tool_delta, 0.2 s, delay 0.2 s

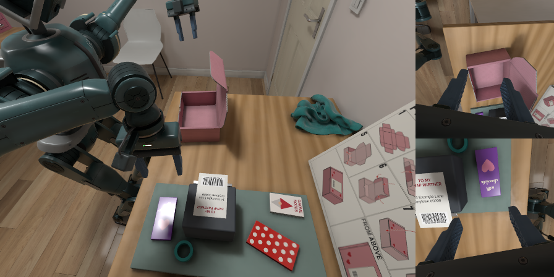R -111 375 245, 3 100 -6, -100 3 -6, 68. L -82 296 802, 14 93 -34, 93 -24 -29, 48. Base. Camera 539, -1 74 67, 100 2 0

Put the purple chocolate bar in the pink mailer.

R547513548494514511500 L500500500500500500500 B500500500
